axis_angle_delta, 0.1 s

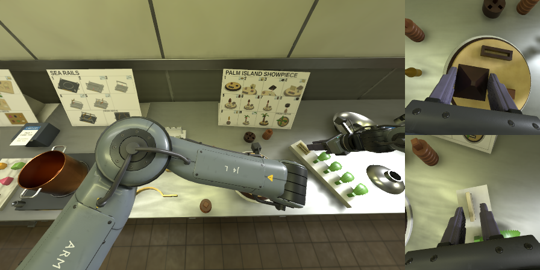R 532 -524 88, 41 19 -89, 42 -91 0, 28. L 430 -195 94, 50 -10 -86, -19 -98 0, 55. Base. Camera 231 -2 635, 56 -1 -83, -2 -100 0

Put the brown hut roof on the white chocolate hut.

right position: 0.0 0.0 0.0
left position: 0.0 0.0 -0.1; gripper: 6.7
